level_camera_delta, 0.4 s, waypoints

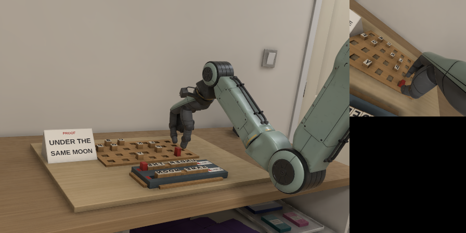R 54 327 1126, 0 100 -1, -50 1 86, 16, tips 19 32 148, 20 82 150, 8 52 89, -13 48 80. Camera 398, 3 22 98, 99 -12 0

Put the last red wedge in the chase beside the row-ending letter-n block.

R499502499501500500499t500501500i500498500m500499499r500500499
